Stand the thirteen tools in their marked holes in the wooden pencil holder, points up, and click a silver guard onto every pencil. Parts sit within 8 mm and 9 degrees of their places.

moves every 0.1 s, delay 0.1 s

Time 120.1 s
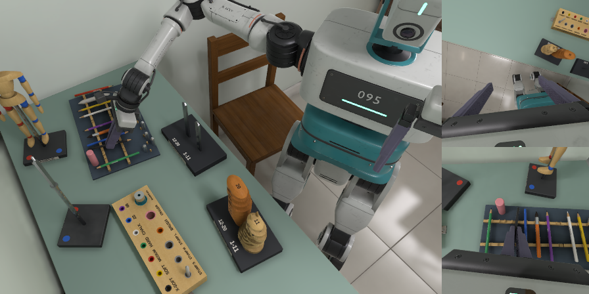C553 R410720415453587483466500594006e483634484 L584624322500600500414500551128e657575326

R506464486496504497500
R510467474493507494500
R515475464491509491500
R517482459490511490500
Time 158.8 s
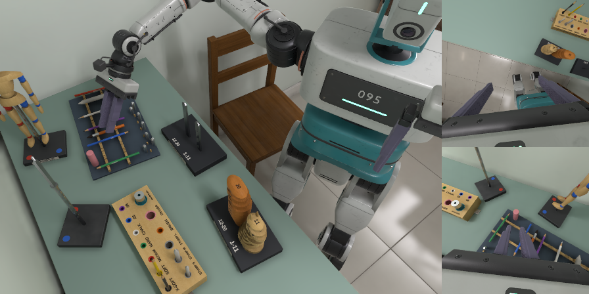C553 R412700418465582454424504565024e493625493 L584624322500600500414500551128e657575326

R475506549503512499500
R476507550503511499500e502504502
R477507551503511499500
R477508550503512499500
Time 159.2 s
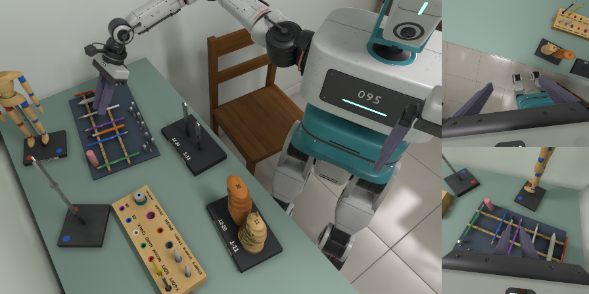C553 R401702439460584464437503577024e494625493 L584624322500600500414500551128e657575326

R478510549503512499500
R480512546502510499500
R483513540502509499500
R488512528502507500500
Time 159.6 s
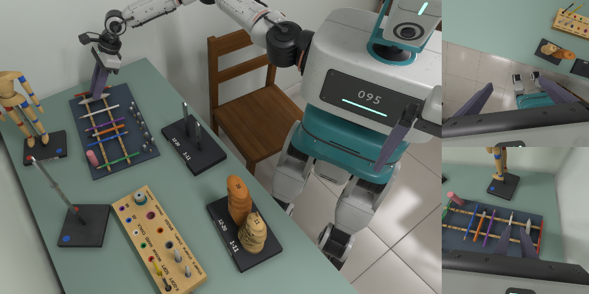C553 R391707461456586474450501587024e492628492 L584624322500600500414500551128e657575326

R493510514
R497505505
R499502501
hold
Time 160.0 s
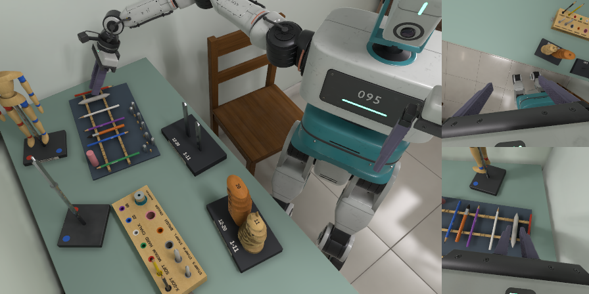C553 R388711469455586478456500590024e490630490 L584624322500600500414500551128e657575326

hold
R498505499
R497510498
R496513497
R496514498
